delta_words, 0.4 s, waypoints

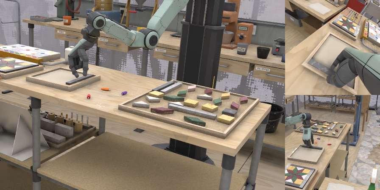R -260 477 1749, 22 93 -30, -84 34 42, 13, tips 19 33 149, 21 78 150, 8 52 90, -14 49 79. Base. Camera 535, 2 31 95, 100 -8 0

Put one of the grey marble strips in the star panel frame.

R up 15 close 1t500500500i500501500m500500500r500500500 B500500500
